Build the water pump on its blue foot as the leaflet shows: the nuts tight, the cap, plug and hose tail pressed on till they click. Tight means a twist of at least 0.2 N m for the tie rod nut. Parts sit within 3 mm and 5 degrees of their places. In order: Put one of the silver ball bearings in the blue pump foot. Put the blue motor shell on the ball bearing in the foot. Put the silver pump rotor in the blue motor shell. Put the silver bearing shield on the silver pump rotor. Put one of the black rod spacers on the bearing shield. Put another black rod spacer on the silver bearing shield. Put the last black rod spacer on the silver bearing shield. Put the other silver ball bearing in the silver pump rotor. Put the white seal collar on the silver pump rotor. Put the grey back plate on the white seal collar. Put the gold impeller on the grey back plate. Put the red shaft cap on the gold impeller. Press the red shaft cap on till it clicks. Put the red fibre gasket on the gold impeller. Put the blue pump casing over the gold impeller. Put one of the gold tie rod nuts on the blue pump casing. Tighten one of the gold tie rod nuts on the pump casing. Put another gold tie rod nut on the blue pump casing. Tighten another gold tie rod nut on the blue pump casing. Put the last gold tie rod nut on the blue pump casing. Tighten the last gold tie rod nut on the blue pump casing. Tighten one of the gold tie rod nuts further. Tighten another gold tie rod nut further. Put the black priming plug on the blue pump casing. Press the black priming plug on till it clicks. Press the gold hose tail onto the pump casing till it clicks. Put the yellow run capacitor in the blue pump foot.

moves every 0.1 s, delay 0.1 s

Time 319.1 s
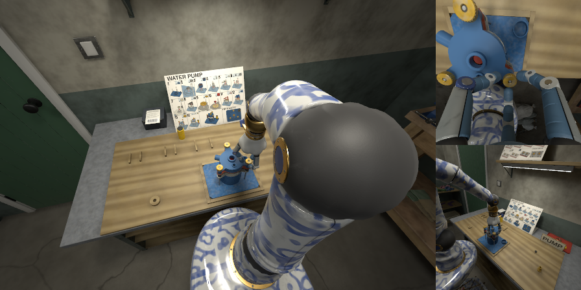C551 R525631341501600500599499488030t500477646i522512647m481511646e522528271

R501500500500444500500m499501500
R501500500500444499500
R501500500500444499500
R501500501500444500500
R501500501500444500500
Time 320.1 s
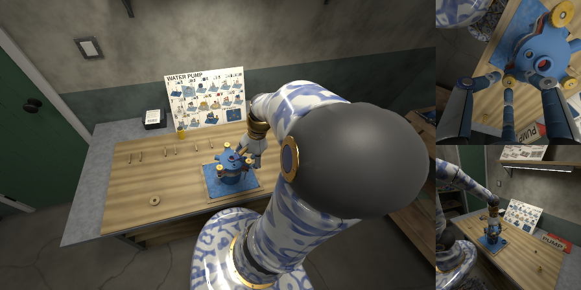C551 R526632341500600501460499592031t500477647i521512647m480512646e524527270

R499499501499444500500
R499500501499443500500
R499500501500444499500
R499500500501444499500
R499500500500444500500
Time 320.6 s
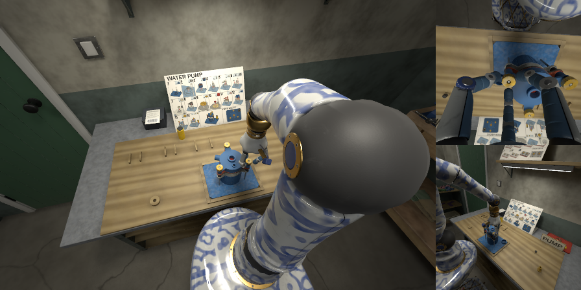C551 R526631342500600500401500510031t500477647i521512647m480512646e525527271

R499500500500444499500
R499500500500443499500
R499499500500444499500
R500500500500448500500
R500500500500467500500
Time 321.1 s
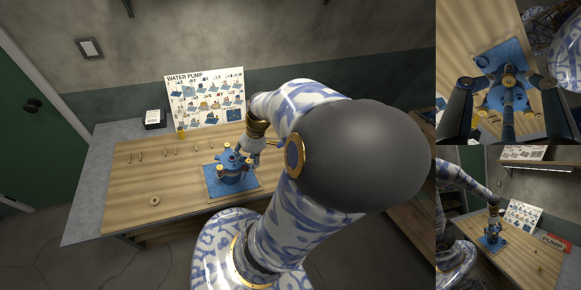C551 R525631342500600500441500419031t500477647i521512647m480512646e525527272

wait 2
R500500500500500500500
hold
Rt500503500i497498500m502499500
Rt500505500i495497500m504498500
Rt500505500
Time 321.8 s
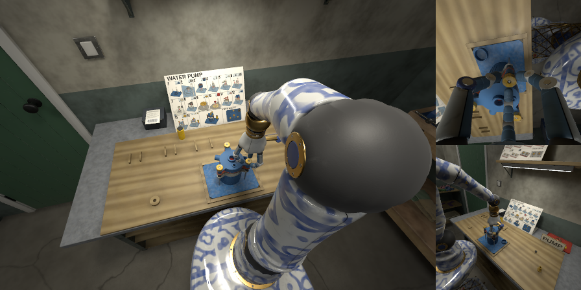C551 R525631342500600500458499409029t500478647i520511647m481512646e525527272

Rt500505500i499500499m504497500
Rt500503500m504497500
Rt500500499i500500499m504497500
Rm502499500
Rt500506497i493496497m505497497
Rt500510497i489494495m509495495
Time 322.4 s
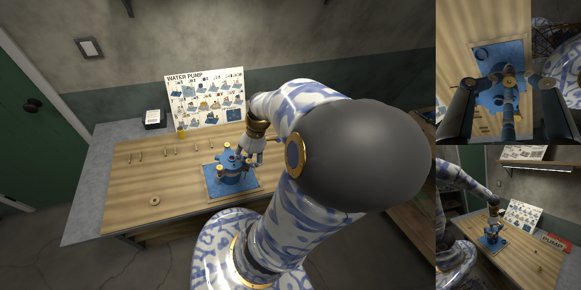C551 R525631342500600500458499409021t500482646i519510646m486508646e525527272

Rm508495495
R500499499500504500500t500509497i489493495m509495495
R500499499500523500500t500509496
R501500500500544500500i488493494m510494494
R501500500500555501500t500511495i486493494m512493494
R501499499500558501500t500512494i485492492m513493492
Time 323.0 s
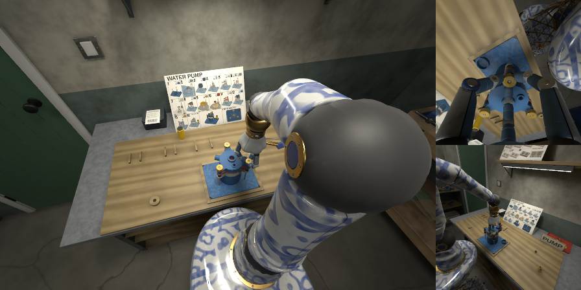C551 R525632342500600500423500436019t500483647i518510646m486508646e525527272

R501499499500557501500
R501500499500556501500m514493492
R501499499500556501500
R500499499499557501500
R500499498499557501500
